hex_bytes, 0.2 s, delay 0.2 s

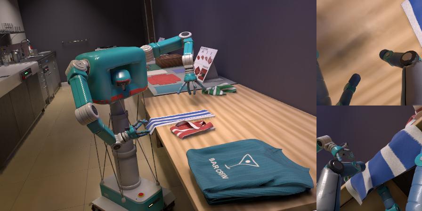R -121 568 1539, 92 -36 16, 36 93 7, 18, tips 0 -17 121, 94 0 111, 0 14 120, -94 0 111. L 171 474 1792, 3 98 -22, 35 -21 -91, 46, tips 0 30 123, 96 0 108, 0 -29 123, -96 0 108. Base. Camera 1357, -3 29 96, 99 11 0

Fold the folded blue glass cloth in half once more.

8007FA8037DA803802FAF80087A7C17DC800813800748795816800812800800800800800800A31800800800800800800800800800800800800800800800
